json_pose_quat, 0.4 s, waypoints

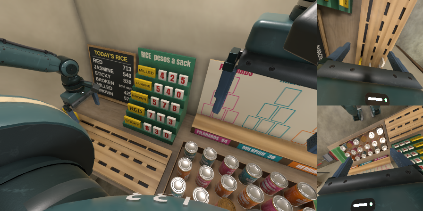R 288 3 471, 0 0 -100, 0 100 0, 110. L 288 547 183, 1 0 -100, -99 -17 -1, 110. Base. Head 34 43. Camera 98 47 623, 60 41 -68, 56 -83 0
{"right": {"position": [0.288, 0.003, 0.471], "rotation": [0.000, 0.000, -1.000, 0.000], "gripper": 0.110}, "left": {"position": [0.288, 0.547, 0.183], "rotation": [0.001, -0.763, 0.646, -0.002], "gripper": 0.110}, "base": [0.000, 0.000, 0.000], "head": [0.599, 0.749]}

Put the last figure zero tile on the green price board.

{"done": true}
